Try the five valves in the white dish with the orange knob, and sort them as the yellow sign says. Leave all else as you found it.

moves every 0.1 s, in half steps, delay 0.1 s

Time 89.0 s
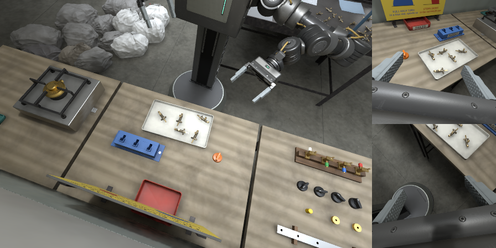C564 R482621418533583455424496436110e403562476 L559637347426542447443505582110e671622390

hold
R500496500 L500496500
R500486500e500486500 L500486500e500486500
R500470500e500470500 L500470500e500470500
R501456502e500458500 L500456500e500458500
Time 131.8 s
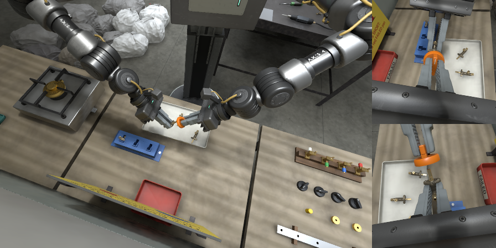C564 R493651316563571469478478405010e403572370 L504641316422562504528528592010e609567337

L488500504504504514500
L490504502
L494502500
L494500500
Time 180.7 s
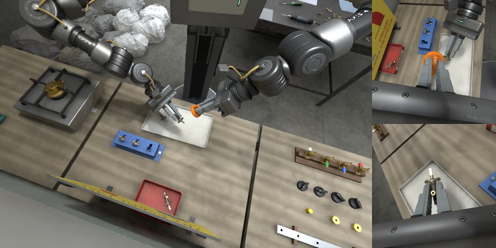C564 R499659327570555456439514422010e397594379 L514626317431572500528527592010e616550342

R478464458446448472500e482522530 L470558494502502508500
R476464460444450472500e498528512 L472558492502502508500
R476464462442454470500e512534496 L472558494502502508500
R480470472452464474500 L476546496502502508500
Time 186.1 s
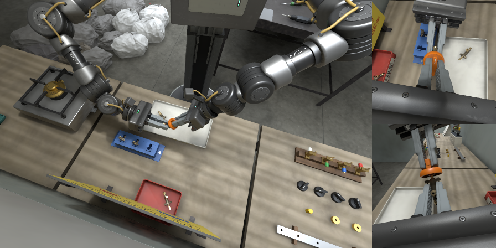C564 R491652316595517473477479405010e397602381 L497645316431572501529527592010e597565337

L500500500552434500500
L502500500566418502500
L502500498568416502500
L502500498570416504500
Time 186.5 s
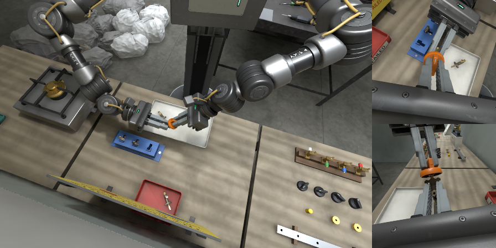C564 R491652316595518474478479405010e397602381 L497645316431573496486492599010e601571337

L500502498568418502500e506526498
L500502498560426502500
L500500500552436502500
L502500500548440502500
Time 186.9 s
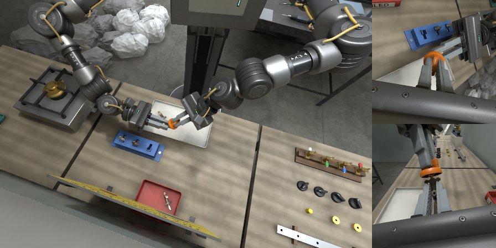C564 R491652316595517474477479405010e397602381 L497645316433574493440452565010e601576336

L502500500544444500500
R500500500500504500500 L502502498532460500500
R498500500 L500502500520474500500
L500500500512482500500
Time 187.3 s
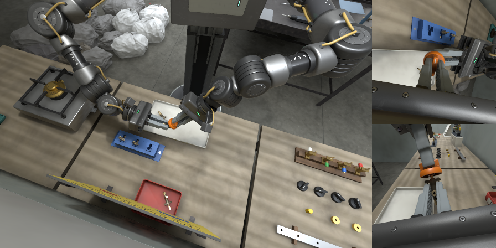C564 R491652316595517473477479405010e397602381 L497645316435576492426439527010e601579336

L502500500510484500500
L502500500510486500500
L502500500512486498500
L502500500512484498500
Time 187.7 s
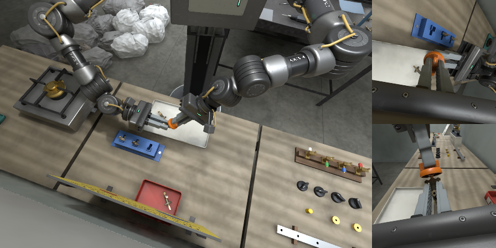C564 R491652316595518473477479405010e397602381 L497645316435576491424437515010e601580336

L500502500512484500500
L500502500510484500500
L502500500510486498500
L502500500512486498500
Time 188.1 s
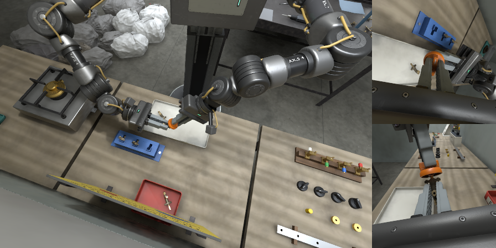C564 R491652316595518473477479405010e397602381 L497645316436576491423436502010e601581336

L502500500514484500500e496498498
L502500500520474500500
L502500500528464500500
L502502500534458500500
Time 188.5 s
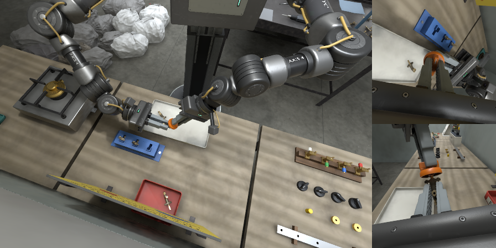C564 R491652316595518473477479405010e397602381 L497645316437577491425437483010e600582336

L502502500534460500500
L502500500526468498500
L502500502518478498500
L502500502514482500500
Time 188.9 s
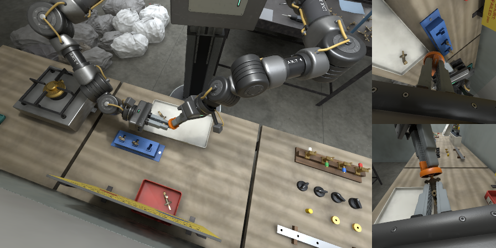C564 R491652316595517473476479405010e397602381 L497645316439579492433443452010e599584336

L502500502514482500500
L502500500514484500500
L500500500514484498500
L500500500514484498500
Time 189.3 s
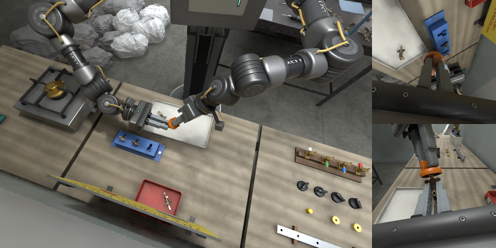C564 R491652316595518473477479405010e397602381 L497645316439579493439448440010e599585336

L500500502514482500500
L502500502514482500500
L502500500514482500500
L502500500514484500500
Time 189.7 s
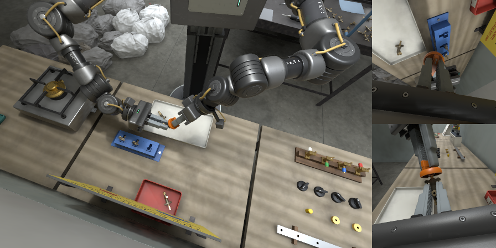C564 R491652316595518473477479405010e397602382 L497645316440580494448455428010e598586337

L502500500514484500500
L502500502514484500500
L502500502514482500500
L502500500514482500500
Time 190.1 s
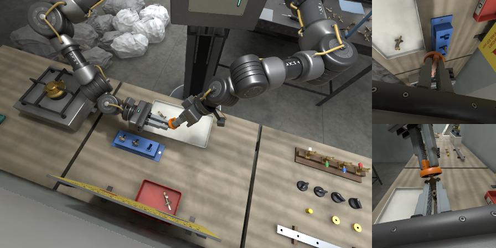C564 R491652316595518473477479405010e397602381 L497645316440580495456462419010e598588337

L500500500514482498500
L500500500514484498500
L500500502514484500500
L502500502512484500500
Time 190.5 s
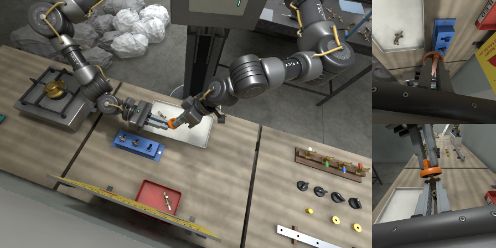C564 R491652316595518473476479405010e397602382 L497645316441581496466470411010e597589337

L502500502510486500500
L502500500510488500500
L502500500510488500500e500498500
L500500500510488500500
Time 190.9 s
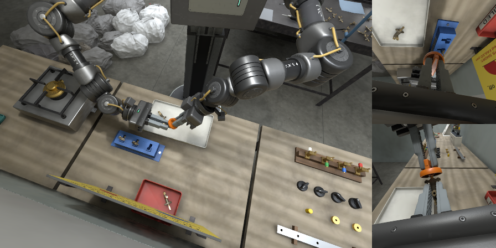C564 R491652316595518473477479405010e397602381 L497645316441581496475477406010e597589337

L500500502512486500500
L502500502518480500500
L502500502524472500500
L502500500528466500500
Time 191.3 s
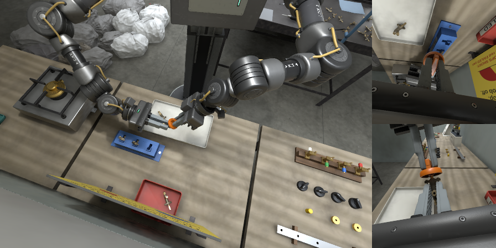C564 R491652316595518473477479405010e397602381 L497645316441581497486487402010e596590337

L500500500528466500500
R500500500 L500500500492510500500
R500500500498504500500
hold
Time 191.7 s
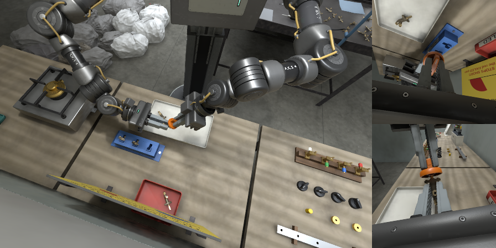C564 R491652316595518473477480405010e397602381 L497646316441581498491491401010e596591337

hold
hold
L500498500472534500500
L500498500442568498500
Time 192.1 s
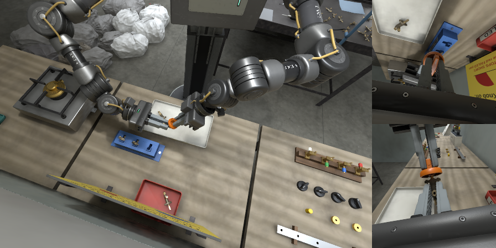C564 R491652316595518473477480405010e396602382 L497646316441581498488489401010e597590337

L500498500428584498500
L500498500428586498500
L500498500428586498500e514470498
L500498500428586498500
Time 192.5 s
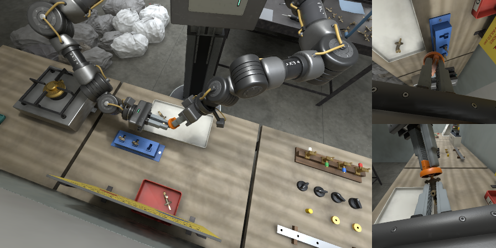C564 R491652316594518472476479405010e396602382 L497645316439579493439448440010e599585336

L500498500428586498500
L500498502428586498500
L500498502428586498500e508470500
L500498502428586498500
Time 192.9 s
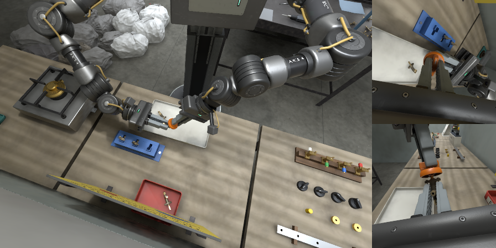C564 R491652316595517473476479405010e396602382 L497645316435576491424437515010e602579336

L500498500428586498500
L500498500428586496500
L500498502428586496500
L500500502428586498500
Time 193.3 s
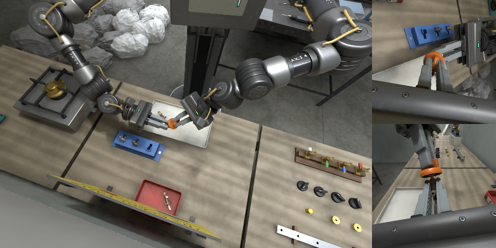C564 R491652316595517472476479405010e396603382 L497645316432573494454463581010e602574336

L500500502428586498500e486464502
L502500502430582498500
L502498502436574498500
L502502502448560498500
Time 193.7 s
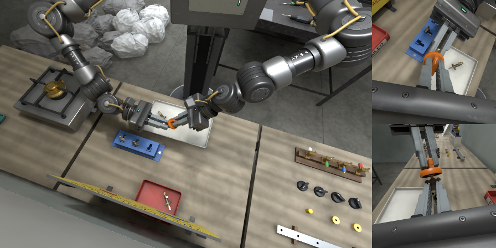C564 R491652316595518473476479405010e397602382 L497645316430572499510510599010e599568337

L500498500460544498500
L500500500472532498500
L500498500484518498500
R502500502502496500527 L502500500492510500500
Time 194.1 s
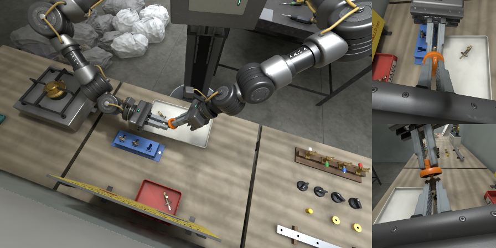C564 R491652316594517471475478405010e396602382 L496645316431572502537533587010e597565337

hold
L502500500496504500500
hold
hold
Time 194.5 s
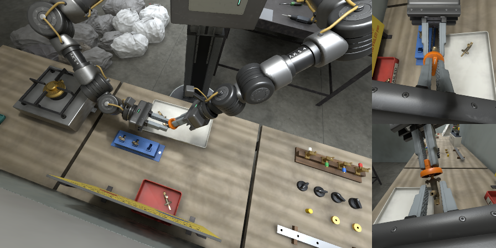C564 R491652316595517473477479405037e397602381 L497645316431573502539536585010e597564337

hold
R500500500502502506500 L500498502504496500500
R504500498508506530500 L500498500512486500500
R506500498514512556500 L500500500518478500500
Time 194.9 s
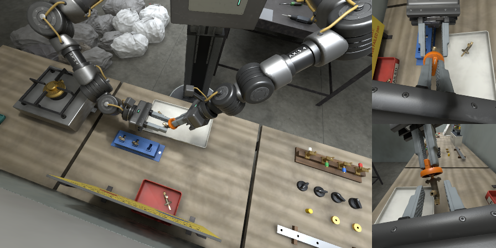C564 R491653316594521473477480405037e396598381 L497645316431573502538534586010e597565337

R506500500516514570500 L502500500514482502500
R502502502518516574500
R498500502518516574500 L502498500502498500500
R496496500516514570496
